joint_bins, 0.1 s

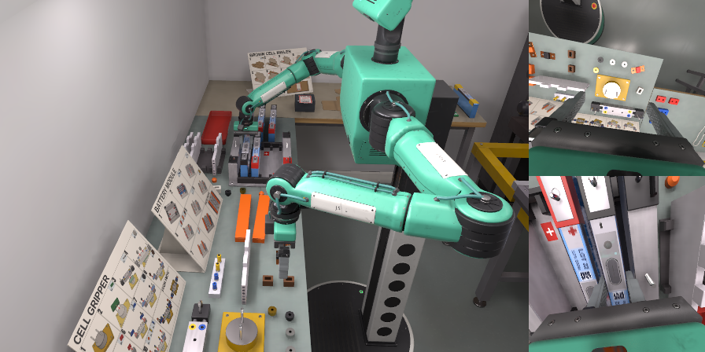R joints 49 68 -77 95 -108 67 -61, 508 -472 107, -1 -1 -100, 100 -1 -1, 32. L joints 87 102 -90 127 89 -87 26, 355 502 353, 0 0 -100, 0 100 0, 110. Torso joints 867. Base. Camera 388 1228 1056, 2 -84 -55, -100 -3 1

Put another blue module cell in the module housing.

125 127 131 127 127 128 127 51 128 128 128 128 128 129 128 255 129 128 128 128
